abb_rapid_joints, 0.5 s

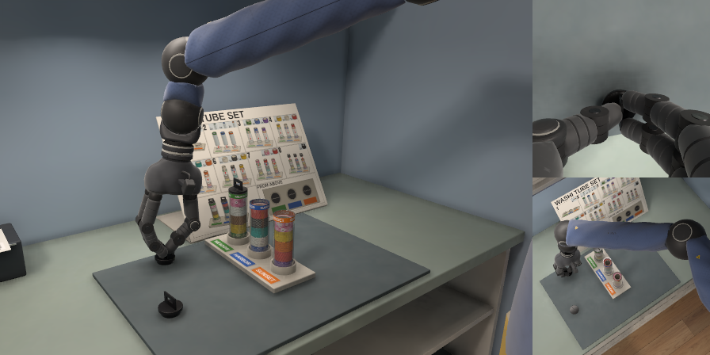R joints 84 7 -111 62 -59 10 59, 904 89 46, -1 18 -98, 1 98 18, 0, tips 0 -10 176, 15 9 177, -15 10 177. Torso joints 845. Base. Camera 80 304 442, 84 -45 -29, -47 -88 1
MoveAbsJ [84.1,6.9,-111.0,61.8,-59.3,10.3,58.6], vmax, fine, tool0;
g_MoveTo 0.0;
Set_thumb [0.0,-10.1,175.7];
Set_index [15.2,9.3,177.5];
Set_middle [-15.2,9.6,177.4];
Set_torso [845.0];
Set_base [0.0,0.0,0.0];

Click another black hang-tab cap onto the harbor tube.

MoveAbsJ [87.6,10.0,-111.2,68.3,-61.6,10.0,59.8], vmax, fine, tool0;
Set_thumb [0.0,2.7,169.5];
Set_index [15.2,-0.9,173.2];
Set_middle [-15.2,-0.6,173.2];
